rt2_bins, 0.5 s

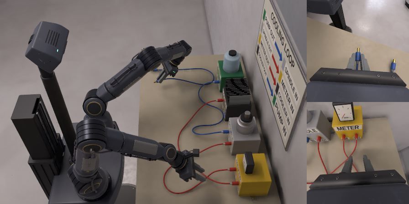R 527 -184 136, 64 1 -76, 2 -100 0, 32. L 365 476 67, -59 -16 -79, -27 96 1, 14. Base. Camera 405 -969 1386, -4 69 -72, 100 -1 -6

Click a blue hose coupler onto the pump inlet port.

0 128 128 128 128 128 128 180 143 129 140 130 110 197 255 128 128 128
